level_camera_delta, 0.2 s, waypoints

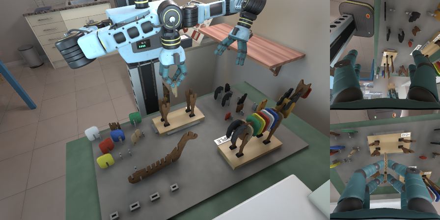R 6 352 532, 1 100 0, 94 -1 33, 0, tips 19 -5 129, 19 9 130, -19 8 130, -19 -7 130. L 275 383 756, -36 91 -22, 53 0 -85, 112, tips 19 66 131, 19 -66 131, -19 -66 131, -19 66 131. Base. Camera 1419, -5 68 73, 100 7 0

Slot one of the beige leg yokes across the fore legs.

R551491541500492499500t500526481i500458464m500458463r500540465 L500500500500500500500 B500500500
